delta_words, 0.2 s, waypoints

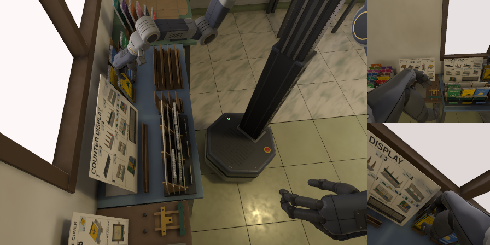R -240 705 614, 0 100 0, -100 0 -8, 11, tips 15 28 124, 15 65 125, 7 44 74, -10 40 66, -21 39 59. L 231 464 101, -29 83 48, 91 9 40, 57, tips 15 -11 124, 24 -82 125, 6 -83 125, -10 -40 66, -22 -39 60. Base. Camera 1750, -1 87 49, 100 1 0

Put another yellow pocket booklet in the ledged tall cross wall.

R left 30 away 40 tipleft 1 open 1t500500500i500500500m500500499r500500500l500500500 L tipaway 0 open 1t500500500i499501500m500500500l500500500 B500500500
